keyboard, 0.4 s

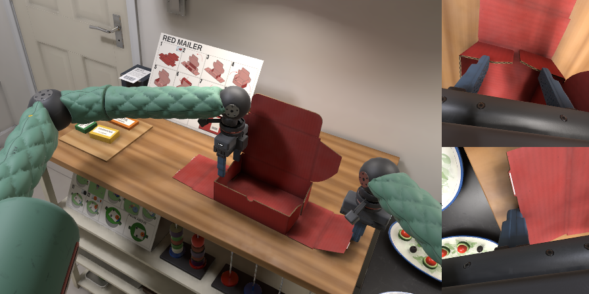R 386 789 666, 0 100 0, -84 0 54, 0. L 54 732 872, 0 100 -1, 53 1 85, 76. Base. Camera 817, 2 61 79, 100 -4 0

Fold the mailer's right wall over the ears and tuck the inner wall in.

R> a19 r26 w12
